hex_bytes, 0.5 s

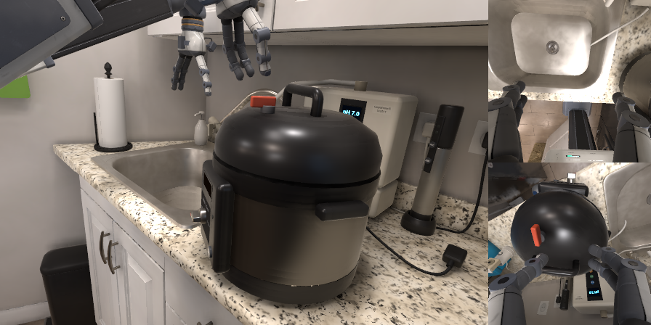R 15 1 539, 34 94 4, -41 10 91, 61, tips 0 -42 146, 12 36 147, -12 36 147. L -145 67 857, 0 100 0, 70 0 -71, 126, tips 0 75 145, 12 -74 147, -12 -74 147. Camera 1286, 2 31 95, 100 -7 0

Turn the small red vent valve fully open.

86252D7CB7F87E49679C48008238008007F78018007F78017FE7FE7F8800800800000800800800800800800800800800
